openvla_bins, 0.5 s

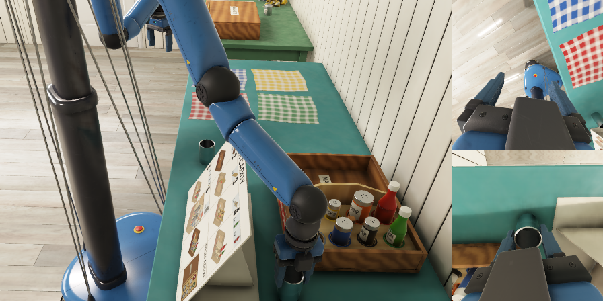R 149 289 887, -5 82 57, -98 6 -17, 52. L -284 -451 1682, -4 82 56, 79 37 -49, 94. Base. Camera 799, 4 -82 -57

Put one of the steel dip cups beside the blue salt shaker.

130 85 99 128 128 128 115 128 128 128 128 128 128 255 128 128 128
